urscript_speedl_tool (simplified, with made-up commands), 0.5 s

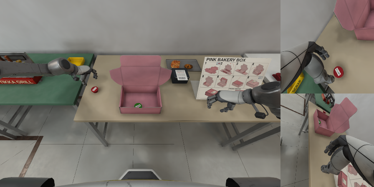R 407 558 336, 5 100 7, -82 0 57, 43, tips 14 21 134, 26 81 136, 7 81 135, -11 43 71. L -342 599 578, -5 100 7, -54 3 -84, 66, tips 12 -10 134, 25 -92 136, 7 -92 136, -11 -43 71. Base. Head 0 52. Camera 733, 0 79 61, 100 0 0

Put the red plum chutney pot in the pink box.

right: speedl(in_tool([0.000, 0.001, 0.000, 0.00, 0.00, 0.00]), a=5)
right: rq_move(148)
right: set_thumb([0.000, 0.000, 0.000])
right: set_index([0.000, 0.000, 0.000])
right: set_middle([0.000, 0.000, 0.000])
right: set_ring([0.000, 0.000, 0.000])
left: speedl(in_tool([-0.021, -0.009, 0.061, -0.01, 0.00, -0.08]), a=5)
left: rq_move(93)
left: set_thumb([0.000, 0.000, 0.000])
left: set_index([0.000, 0.000, 0.000])
left: set_middle([0.000, 0.000, 0.000])
left: set_ring([0.000, 0.000, 0.000])
set_base([0.000, 0.000, 0.000])
set_head([0.00, 0.00])
